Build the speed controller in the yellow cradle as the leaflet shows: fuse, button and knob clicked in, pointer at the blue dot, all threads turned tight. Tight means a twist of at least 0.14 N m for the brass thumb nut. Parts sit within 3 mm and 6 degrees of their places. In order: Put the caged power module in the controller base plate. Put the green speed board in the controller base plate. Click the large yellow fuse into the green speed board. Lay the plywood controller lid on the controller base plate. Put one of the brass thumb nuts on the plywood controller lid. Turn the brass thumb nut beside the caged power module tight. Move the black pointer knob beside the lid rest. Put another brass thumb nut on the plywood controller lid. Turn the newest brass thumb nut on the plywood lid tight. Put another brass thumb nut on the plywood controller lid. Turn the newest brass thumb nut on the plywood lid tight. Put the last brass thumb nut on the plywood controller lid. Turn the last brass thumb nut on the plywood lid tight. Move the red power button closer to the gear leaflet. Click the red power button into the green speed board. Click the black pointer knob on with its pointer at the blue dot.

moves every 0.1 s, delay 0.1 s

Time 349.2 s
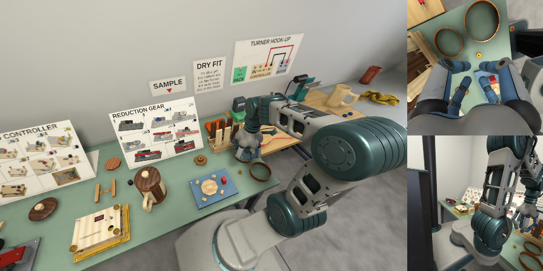C546 R543644356500600500437500423032t500474658i525500657m500525658r475500658e561552292

R501535485500494501500
R500526492500499500500
R500517497
R500508500
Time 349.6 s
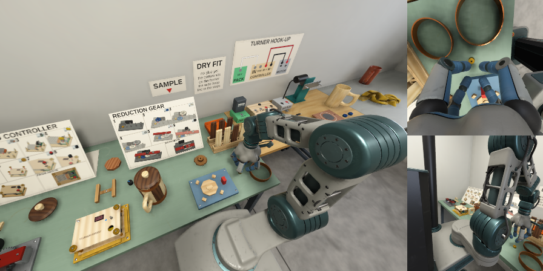C546 R543658351500600500445500417032t500474658i525500657m500525658r475500658e560552293

hold
hold
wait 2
R500504503500498500500
R501510506500496500500
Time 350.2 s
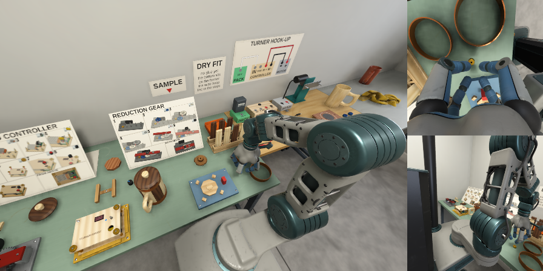C546 R543659351500600500445500417032t500474658i525500657m500525658r475500658e560552294

R501517507500496500500
R501521506500497500500
R500521503
R500520502
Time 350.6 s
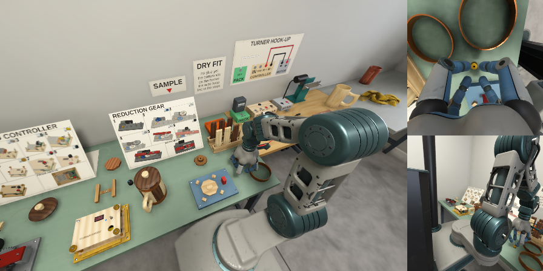C546 R543665353500600499449499414032t500474658i525500657m500525658r475500658e558553301

R500516500e498506510
R500511499
R500505499
hold
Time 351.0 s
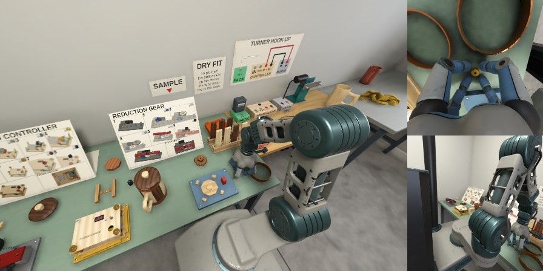C546 R543672354500600499449499414032t500474658i525500657m500525658r475500658e557555306

hold
hold
Rt500505500i495500500m500495500r505500500
hold
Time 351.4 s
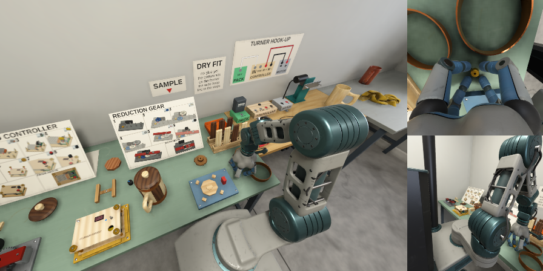C546 R543673354500600500449500414031t500475658i525500657m500525658r475500657e557555306

Rt500505500m500495500r505500500
Rt500505500i495500500m500495500r505500500
Rt500505500i495500500m500495500r505500500
Rt500505500i495500500m500495500r505500500
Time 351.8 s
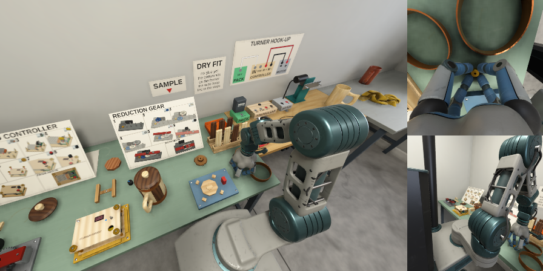C546 R543672354500600500449500414019t500482658i519500657m500519658r481500658e557555306

Rt500501499i499500499m500498499r502500499
Rt500504498i495500497m500494497r506500497
Rt500507496i490500494m500489494r510500494
Rt500508496i487500494m500487494r512500494
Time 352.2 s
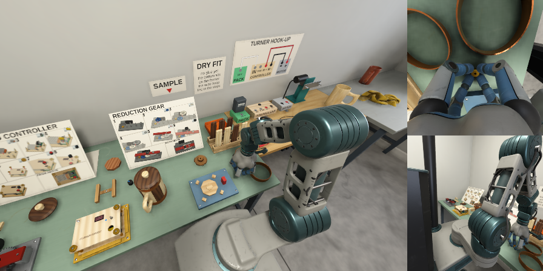C546 R543672354500600500449500414016t500483658i518500657m500518658r483500658e557555306

Ri488500494m500488494
hold
hold
R500493500
R499486501
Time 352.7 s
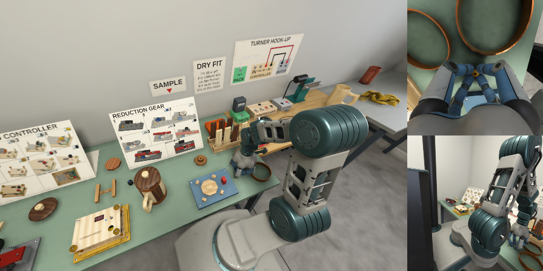C546 R543673354500600500449500414014t500484657i517500657m500517657r483500657e557555306

R497478506
R492474513500499500500
R484469518500498500500
R475465520500498500500
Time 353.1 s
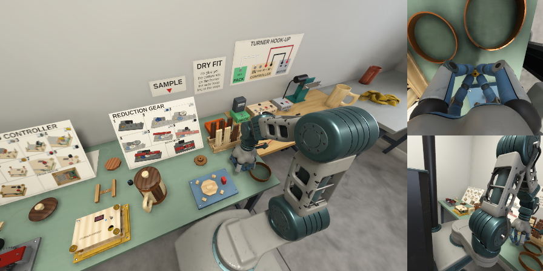C546 R542664356500600500450500414014t500484657i517500657m500517657r483500657e558554302

R466465518500495500500
R459466514499493500500
R454469509499490500500
R451471505500489500500
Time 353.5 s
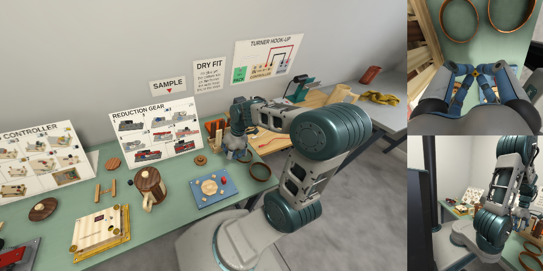C546 R528649364500600500456500410014t500484657i517500657m500517657r483500657e555553304

R450474501500488500500
R449476498500487500500
R448479495500486500500
R447480493499486500500
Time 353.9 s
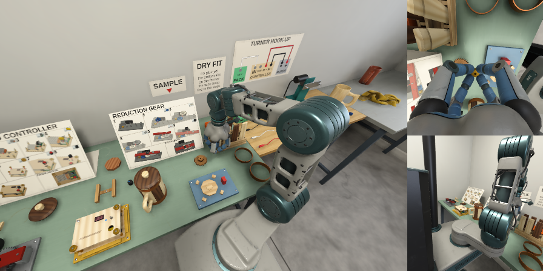C546 R508638364500600500472500404014t500484657i517500657m500517657r483500657e549553308

R447482491499485500500
R447483490500485500500
R447485489500485500500
R447486487500484500500
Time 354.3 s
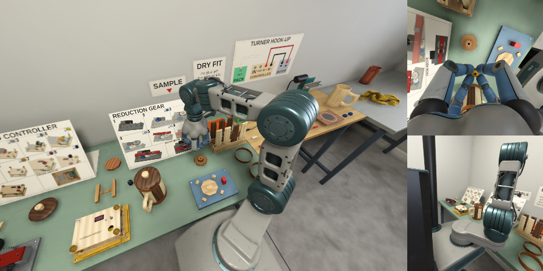C546 R485630361501600500493500400014t500484657i517500657m500517657r483500657e539553314

R447488486500484501500
R447488485500485501500e467507512
R447489484500485500500e463509511
R447491482500484500500
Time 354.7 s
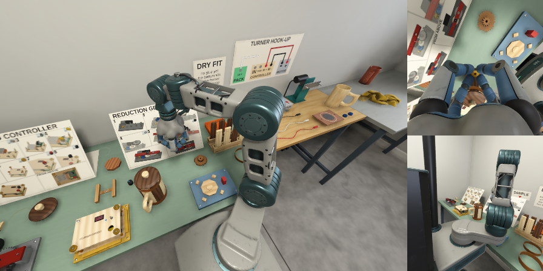C546 R462624355500600500516500401014t500484657i517500657m500517657r483500657e525555320

R446493481500484500500
R447493481499484500500
R448494480499484501500
R449496479500485501500
